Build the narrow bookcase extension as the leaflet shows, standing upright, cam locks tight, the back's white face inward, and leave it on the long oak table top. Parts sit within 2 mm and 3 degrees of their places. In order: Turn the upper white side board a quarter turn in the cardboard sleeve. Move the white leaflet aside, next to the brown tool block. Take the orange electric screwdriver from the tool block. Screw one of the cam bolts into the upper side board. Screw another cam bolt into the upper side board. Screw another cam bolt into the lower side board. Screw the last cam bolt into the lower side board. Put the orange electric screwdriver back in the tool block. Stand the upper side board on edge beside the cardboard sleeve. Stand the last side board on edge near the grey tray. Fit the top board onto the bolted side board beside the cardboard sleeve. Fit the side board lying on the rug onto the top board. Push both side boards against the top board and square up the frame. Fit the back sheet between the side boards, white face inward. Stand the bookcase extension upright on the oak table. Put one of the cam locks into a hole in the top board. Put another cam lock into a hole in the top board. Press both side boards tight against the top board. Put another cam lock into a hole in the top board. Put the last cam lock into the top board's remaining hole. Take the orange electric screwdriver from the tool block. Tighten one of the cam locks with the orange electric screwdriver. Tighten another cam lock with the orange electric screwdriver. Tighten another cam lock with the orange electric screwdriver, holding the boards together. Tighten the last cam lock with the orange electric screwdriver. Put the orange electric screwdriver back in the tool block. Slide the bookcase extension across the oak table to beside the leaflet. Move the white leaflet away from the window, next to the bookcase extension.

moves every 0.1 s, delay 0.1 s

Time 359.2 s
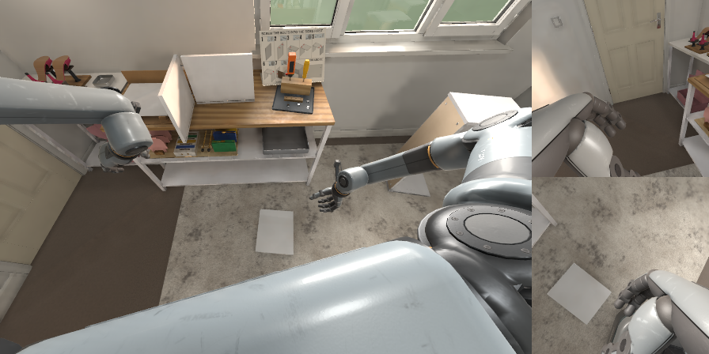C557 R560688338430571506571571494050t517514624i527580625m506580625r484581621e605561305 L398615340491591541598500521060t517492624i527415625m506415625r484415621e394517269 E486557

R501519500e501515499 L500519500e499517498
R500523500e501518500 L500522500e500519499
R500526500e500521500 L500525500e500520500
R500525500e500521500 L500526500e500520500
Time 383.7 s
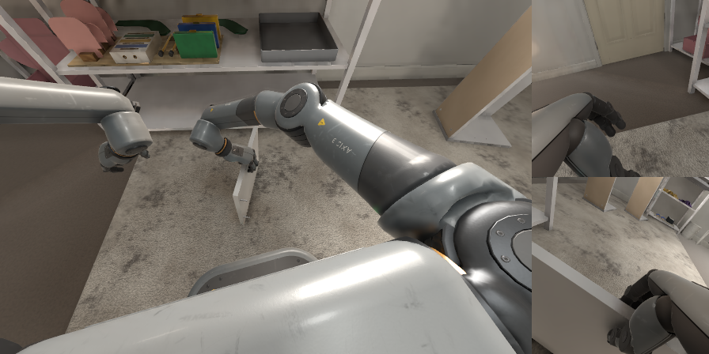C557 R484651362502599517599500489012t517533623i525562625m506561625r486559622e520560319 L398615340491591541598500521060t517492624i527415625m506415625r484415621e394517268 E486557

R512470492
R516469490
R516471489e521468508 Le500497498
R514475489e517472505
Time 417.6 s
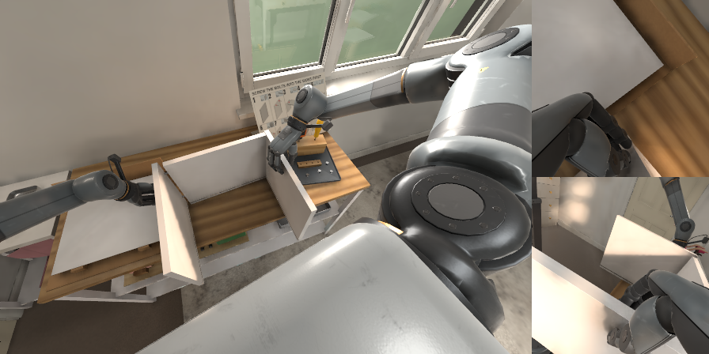C555 R519629347510597477411498455012t516532624i525561624m506560624r486558621e588538324 L406654339568559544564423504000t515463622i524449625m506449625r487448621e384559245 E471555

hold
Lt501497499i500503499
Lt501503501i500499500m500499500
hold
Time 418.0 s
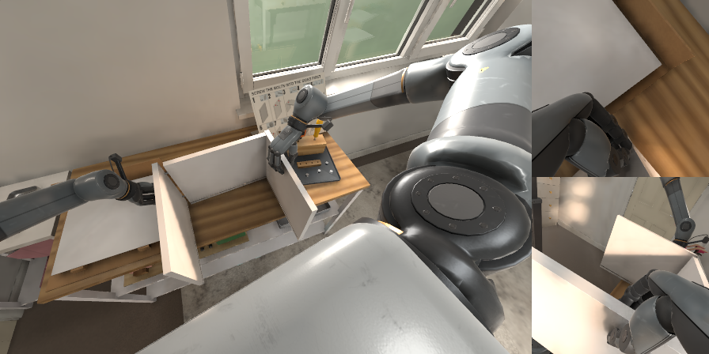C555 R519629347510597477411498455012t516532624i525561624m506560624r486558621e588538324 L406654340567559544564424504000t516461621i524451624m506451624r487448621e384559245 E471555

Li500500499
Lt500501501i500502500m500501500
Lt501496499i500505498m500502499
Lt501495499
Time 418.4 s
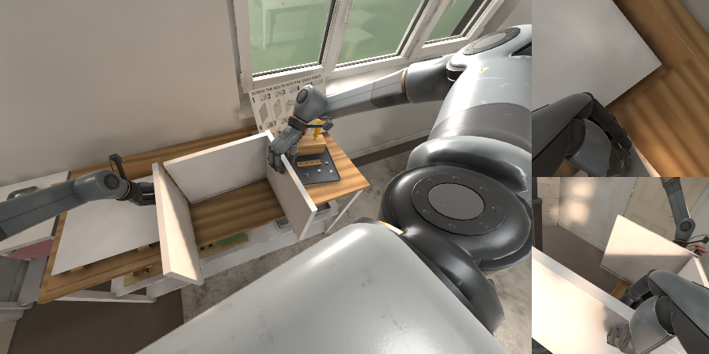C555 R519629347510597477411498455012t517532624i525561624m506560624r486558621e588538324 L406654340567559544564424504000t516462622i524450624m506450624r487448621e384559245 E471555

hold
R497499499 Lt501502501i500501500m500499500
R498501500 Lt500503501i500501500
R499505499t501518494i499490496m500496498r500499500 Li500501500
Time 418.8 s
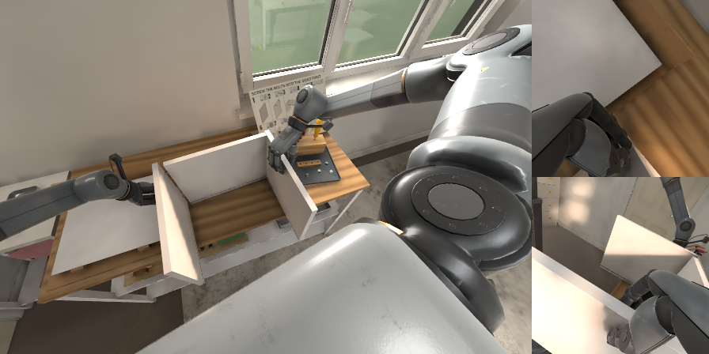C555 R519629347510597477411498455012t517532624i525561624m506560624r486558621e588538324 L406654340567559544564424504000t516461622i524450624m506450624r487448621e384559245 E471555

Rt500499500i500499500m500499500r500499500
R499504499500500500500i500501500m500501500r500501500 Lt501498500i500503499m500501500
Rt500499500i500502500m500502500r500502500 Lt501495499i500505498m500502500
Rt500500499i500503500m500503500r500503500
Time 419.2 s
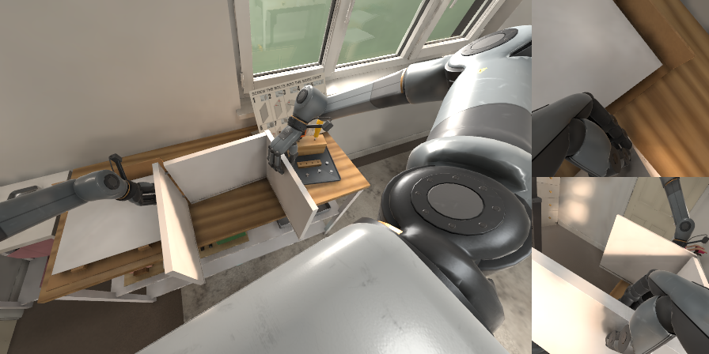C555 R519629348510597477411498455016t517528624i525561624m506560624r486558621e588539324 L406654340567559544564424504000t516462622i524450624m506450624r487448621e384559246 E471555

Rt500499499i500504500m500504500r500504500 Lt501502500i500501499m500499500
Rt500493499i501509500m500509500r499510500 Lt501502501m500499500
R500502499t500488499i501514500m500513500r499513500 Li500501500
Rt500485499i501513500m500513500 Li500501500
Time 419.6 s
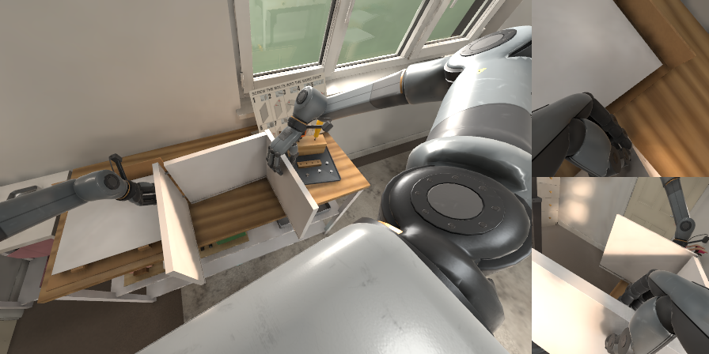C555 R519630347510597477411498455027t517524623i525568624m506567624r486565621e588539324 L406654340567559544564424504000t516462622i524450624m506450624r487448621e384559245 E471555

Rt500492500i501507500r499510500 L500501500t501497499i500503499m500501500
R501501500t500498500 Lt501494498i500505498m500502499
Rt500502500 Lt501497499i500503499m500501500
Rt500502500 Lt500501500i500501500m500499500
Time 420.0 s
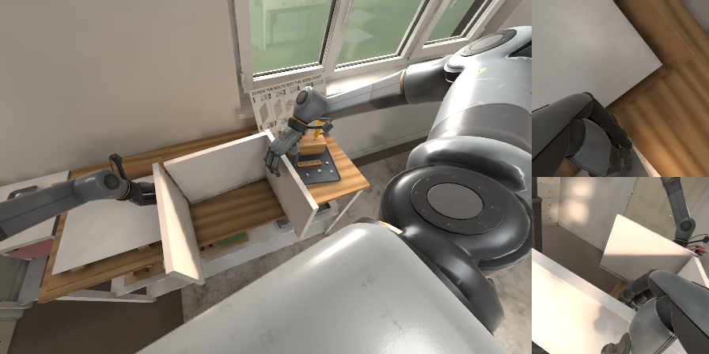C555 R519630347510597477411498455047t517514623i526578624m506577624r485577621e588539324 L406654340567559544564424504000t517461622i524450624m506451624r487448621e384559245 E471555

hold
hold
hold
R500496500
R501487500 Lm500501500
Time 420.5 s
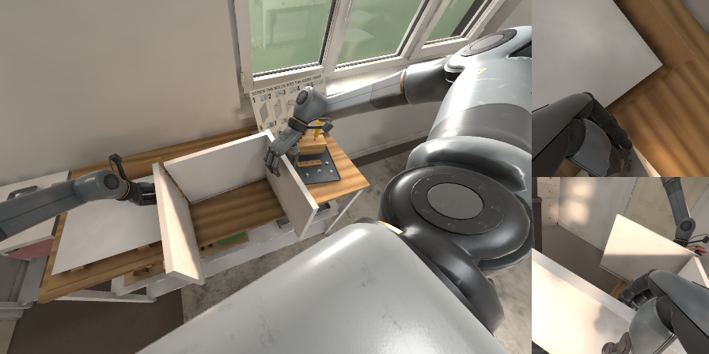C555 R519630347510597477411498455046t517515623i526578624m506577624r485578621e588539324 L406654340567559544564424504000t516462622i524450624m506450624r487448621e385559245 E471555

R501476500 Lt501497500i500503499
R500467499500499500500 Lt501494498i500505498m500502499
R501468500500496500500t500502500r500499500 Lm500502499
R502477501500489500500t501506500i500497500m500499500 Lt501501500i500500499m500499500
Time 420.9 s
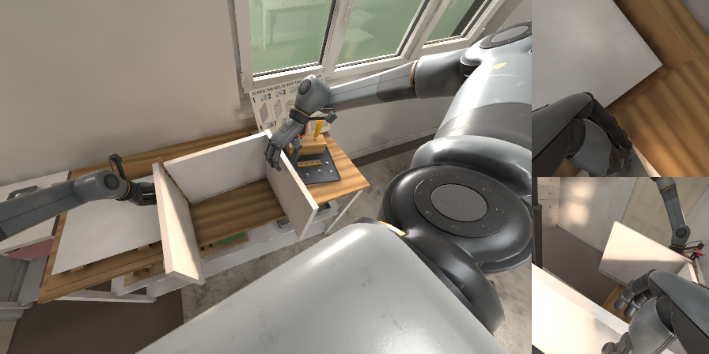C555 R519620347510597477411498455046t517515623i526578624m506577624r485578621e591535321 L406654340568559544564424504000t516462622i524451624m506450624r487448621e384559245 E471555

R502486503500484500500t500501500i500500501m500500501 Lm500499501
R501492504500483499500t500505500i500498500m500498500e487496509
R502496504500483499500t500499500i500499500r500499500e485496510 Li500501500
R502497503500482500500t500503500i500498500
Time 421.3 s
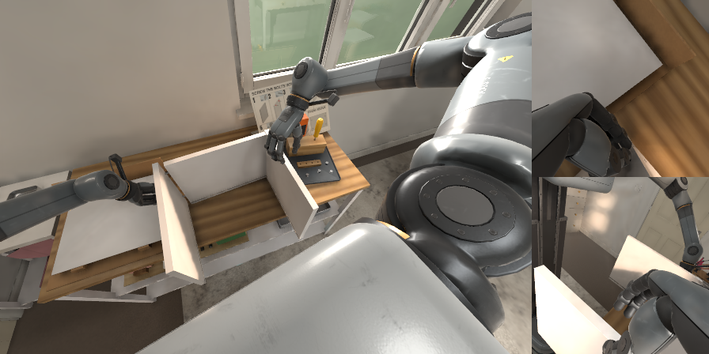C555 R520612348514597480422498437042t517519623i526577625m506577625r485577621e588533323 L406654340567559544564424504000t517462622i524450624m506450624r487448621e384559245 E471555

R502498502500482500500t500499500m500499500r500498500
R503498502500482500500t500503500i500499500
R503498503500481500500t500499500m500499500
R502498503500481500500r500499500
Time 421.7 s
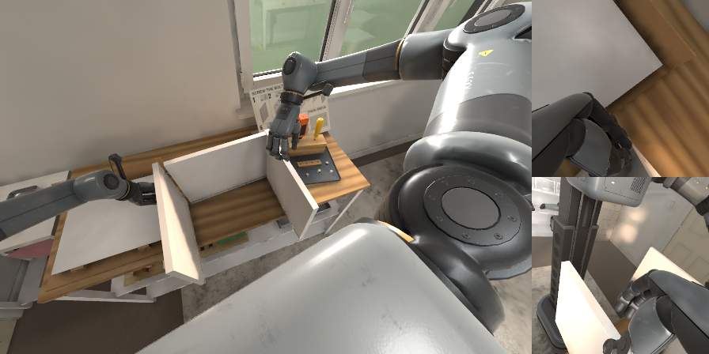C555 R521610350519597484442498419039t517520623i526575625m506575624r485575621e582533327 L406654340567559544564424504000t517462622i524450624m506450625r487448621e384559245 E471555

R502499503500481499500t500501500i500499500r500499500 Lt501497500i500503499m500502499
R502499502500481499500t500505500i500497500m500499500r500499500 Lt501494498i500505498
R502498502500481500500t500501500i500499500r500498500 Lt501497499i500503499m500501499
R503498502500481500500t500506500i500496500m500497500r500499500 Lt500501500i500501499m500499500
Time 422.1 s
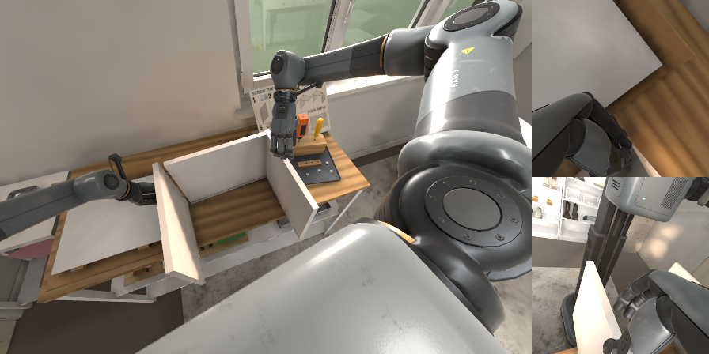C555 R522609351523597490468498405037t517521623i526574624m506575624r485574621e577533330 L406654340567559544564424504000t517462622i524450624m506451624r487448621e384559245 E471555

R503498503500481500500t500499500i500500501m500500501r500498500
R502499503501481500500t500503500i500498500m500499500r500499500
R503499503501481500500t500498500i500501500m500499500r500499500 Li500501500
R503499502500481500500i500499500r500499500e493493501
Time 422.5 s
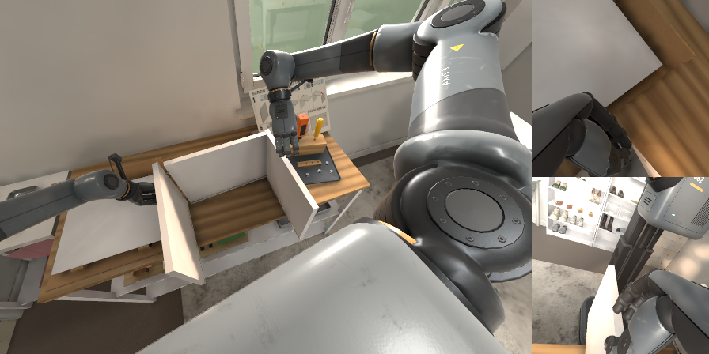C555 R524608353524597498496498400032t517524623i526572625m506573625r485572621e573533332 L406654340567559544564424504000t517462622i524450624m506450624r487448621e384559245 E471555

R503499503500482501500t500499500m500498500
R503499503501482501500i500499500r500499500 Lt501499500i500502499m500501500
R504499503501481501500t500501500i500498500r500498500 Lt501500500
R503499503501481502500t500506499i500496499m500498499
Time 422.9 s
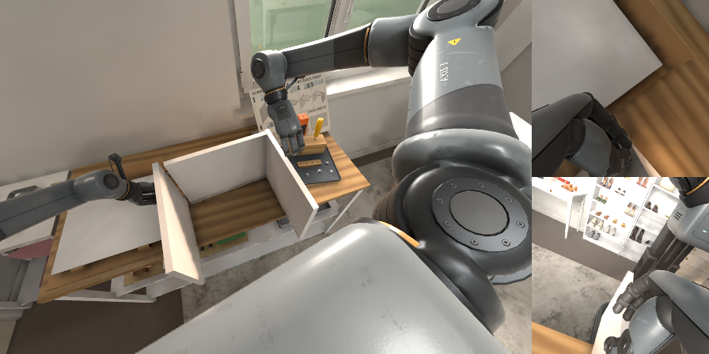C555 R525607354523597505525499403032t517523623i526571625m506571625r485572621e570531332 L406654340567559544564424504000t517462622i524450624m506450624r487448621e384559245 E471555

R503500504501481502500t500499500i500499500m500499500r500498500 Li500501500
R504500504501481501500t500504499i500497499m500498499
R504500504501481502500t500499500i500500501m500499500r500499500
R503500504500482502500t500503500i500498500r500499500
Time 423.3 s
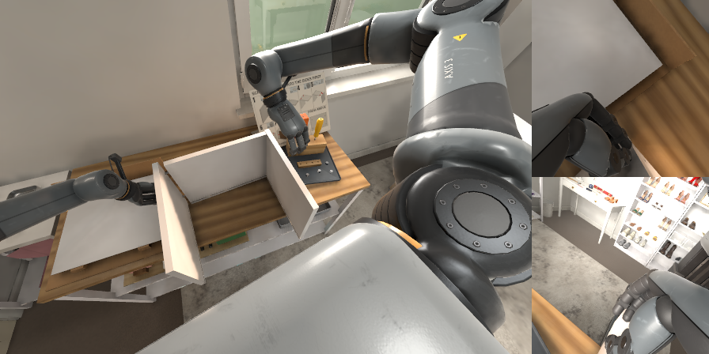C555 R526606356518598512552501414028t517525623i525569625m506570624r485569621e570529332 L406654340567559544564424504000t517462622i524450624m506451624r487448621e384559245 E471555

R504500504501482502500t501508499i500495499m500498500r500498500
R504501504501481503500t500498501i500499500m500501501e506491495
R504501505501481504500t500503500i500496499m500499500r500498500
R504501505501482504500t499497501i500502500m500499500
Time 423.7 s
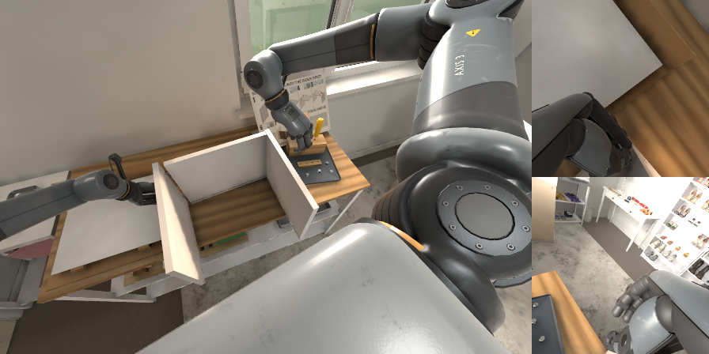C555 R527606358510598517574505433020t517530622i525565624m506568624r486568621e572527330 L406654340567559544564424504000t517462622i524450624m506451624r487448621e384559245 E471555

R504501505501482503500t500501500i500499500m500499500r500498500
R504501506501482504500t500506499i500497500m500498500r500499500
R504501506501482504500t500501500i500499500m500497500r500498500 Lt500497500i500503499
R504502506501481504500t500505499i500499499m500498499 Lt500498500
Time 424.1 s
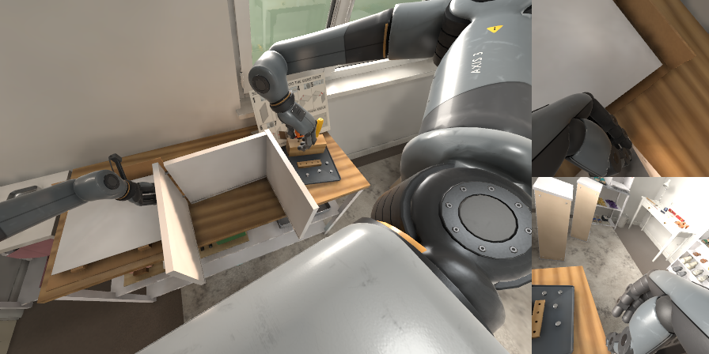C555 R529606361499598520589510456021t517529623i525564624m506568624r486566621e577526328 L406654340568559544564424504000t517462622i524450624m506451624r487448621e385559245 E471555

R504502506500481504500t500498501i500501501m500499500 Lt500499500i500502499
R504503506500482505500t500501500i500499500r500499500 Lt500501500i500501499
R503504507501482505500t501507499i500496500m500498500r500498500
R503505508501482505500t500500501i500499500m500497500 Li500501500
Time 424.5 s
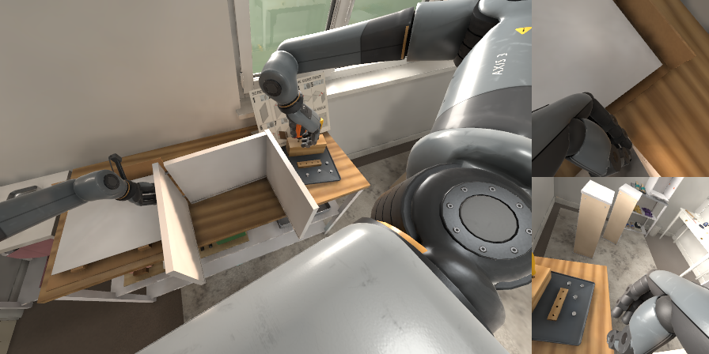C555 R530607363486597518597517483018t517531623i525564625m506566624r486564621e583525324 L406654340568559544564424504000t517462622i524450624m506451624r487448621e384559245 E471555

R503506508501482506500t500504499i500498500m500499500r500498500
R503507509501482507500t499497501i500500501m500499501
R502506507501487506500t500502499i500499500m500499500 Lt501497499i500504498
R501504504500494503500t501508497i500495498m500498499 Lt501493498i500505498m500501499
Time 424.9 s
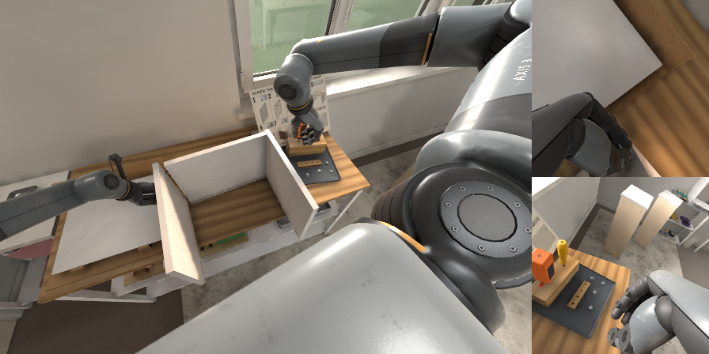C555 R531609367473595514596525510012t517534623i525561624m506564624r486562621e590526319 L406654340568559544564424504000t517462622i524450625m506451624r487448621e385559245 E471555

Rt500498501i500501500m500498500
Lt500501501i500501500m500499500
Rt499494502i500503501
hold
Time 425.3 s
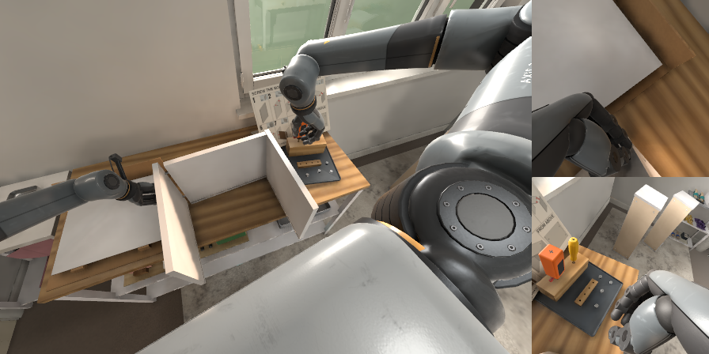C555 R531610368470595512595528515010t517535623i525561624m506562624r486562621e591526318 L406654340567559544564424504000t517461622i524450624m506451624r487448621e384559245 E471555

hold
R501501500
Lt501497499i500503499m500501500
Lt501494498i500505498m500502499
hold
Lt500501500i500501499m500499500
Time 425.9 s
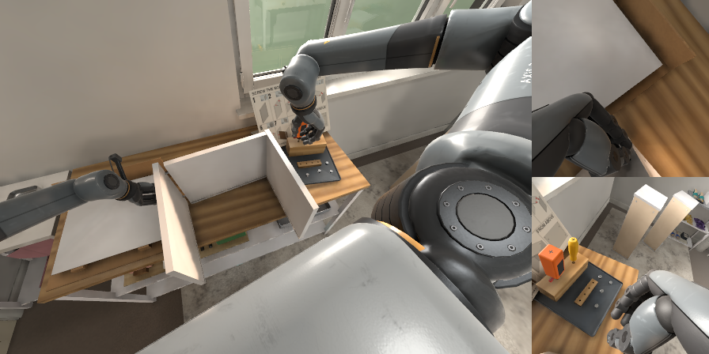C555 R531610368470595512595528515013t517532623i525561624m506561625r486562621e591526318 L406654340568559544564424504000t516461622i524450624m506451624r487448621e384559245 E471555

R500502501500499501500r500499500 Lm500499500
R500507506500493504500t500504499i500498500m500499500 Lt501501500
R500513511500487508500t500502500m500498500r500499500
R499520514499486512500t500503500i500499500m500499500r500498500
R497526517498487515500t501508498i500496499m500497499r500497500
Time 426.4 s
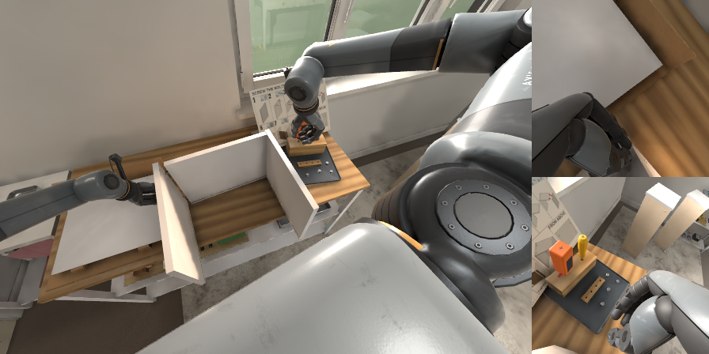C555 R531612370464593509591533524010t517534623i525560624m506561625r486561621e594527316 L406654340568559544564424504000t517462622i524450624m506450624r487448621e385559245 E471555

R494532519498490517500t501500500i500499500m500499500
R492535520497492518500t501505498i500496499m500497499r500497500e497508506
R491536521497492518500t499498501i500500501m500499500r500499500
R491536521497492518500t500501500i500499500r500496500
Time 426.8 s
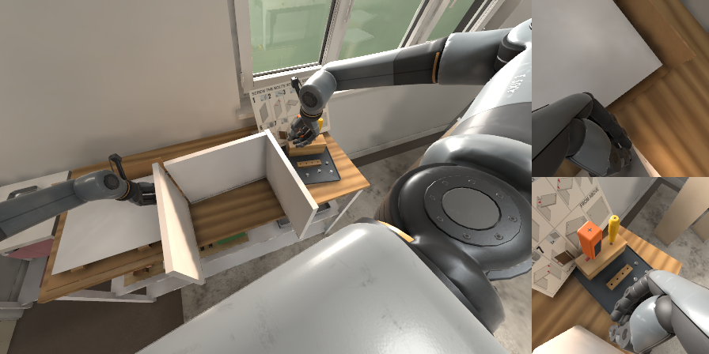C555 R527625378442582498576554536004t518538622i524558624m506559624r486558621e594531317 L406654340567559544564424504000t517462622i524450624m506450624r487448621e384559245 E471555

R492538520497493518500t501510497i500494498m500497499r500496500
R491537519498494516500t500501501i500496500m500496500
R490534512499496512500t499500502r500496500
R488530504499498507500t499498502i500498501m500497501 Lt500499500i500502499m500501500
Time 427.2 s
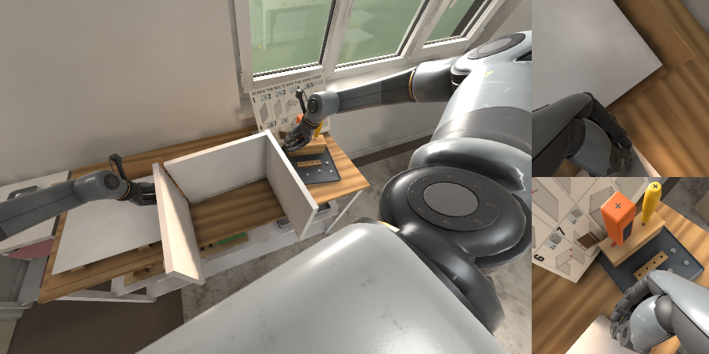C555 R523639386425565488556572541000t518542622i524555624m506556624r487554621e590541323 L406654340567559544564424504000t517462622i524450624m506450624r487448621e384559245 E471555

R487526498t500502500i500497500 Lt501495499i500504499m500502500
R487521496t501511496i499494498m500497499 Lt501494498i500505498
R489518496501500501500t503523491i499487495m500494497 Lt500501500i500501500m500500501
R492516497t503525488i499485493m500493496 Lm500499500
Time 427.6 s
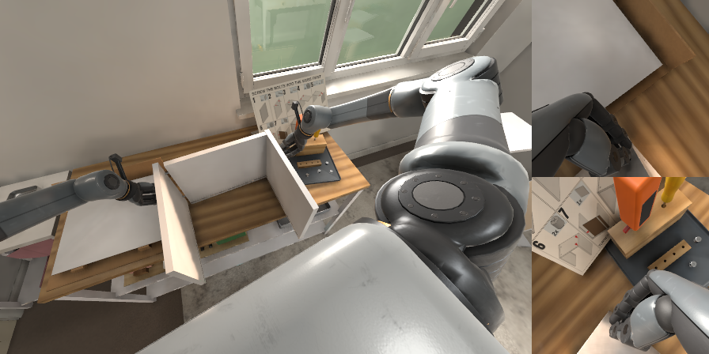C555 R518650386421560485550576541000t517541623i524553625m506553624r487552621e586550327 L406654340567559544564424504000t517461622i524450624m506451624r487448621e385559245 E471555

R496510498t503516494i499490496m500496498 Li500501500
Rt502506498i500494498m500498500
Rt501499500i500499500m500500501 Lt501497500i500503499m500501500
Lt501493498i500505498m500502499
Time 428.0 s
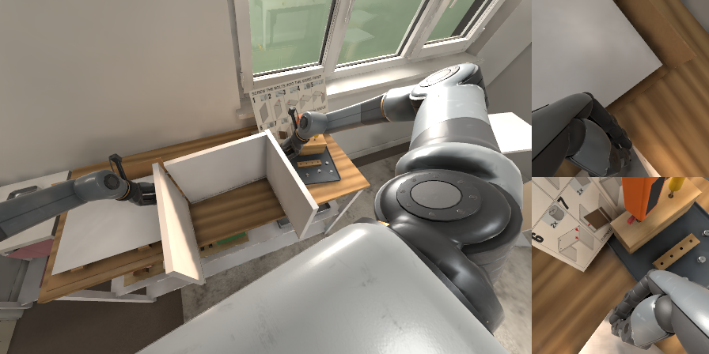C555 R516654386421560486550576542000t516544623i524553625m506552624r487551621e584553328 L406654340567559544564424504000t517462622i524450624m506450624r487448621e385559245 E471555

R500501499 Lt501500500i500501499m500501500
R498501498 Lm500499500
R495501498i500498499 Lm500499500
R493501498m500499499 L501501501
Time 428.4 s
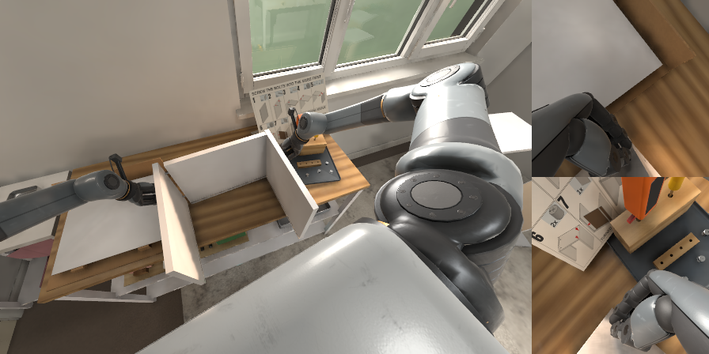C555 R515654385421560486550576542000t516542623i524553625m506552625r487551621e584552328 L406654340567559544564424504000t517462622i524450624m506450624r487448621e384559245 E471555

R493501497
R494501497 Lt501499500i500502500m500501500
R494501497 L502501501t501495499i500505499m500502500
R494501497e496493503 Lt501494498i500505498m500502499
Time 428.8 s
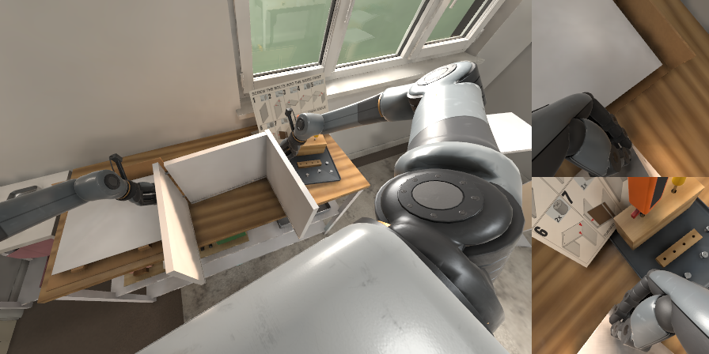C555 R513654384421560486550576542000t516543623i524553625m506552624r487551621e583552328 L406654340567559544564424504000t517461622i524449624m506450624r487448621e385559246 E471555

R492502497t502513494i499491496m500496498e495494503
R491502496t503524488i499484493m500492496 Lt501499500i500503499m500501500
R490502495499500500500t505529483i498480490m500490495 L501502501t501503501i500501499m500499500
R490501496t503521489i499484493m500492496 L502501501
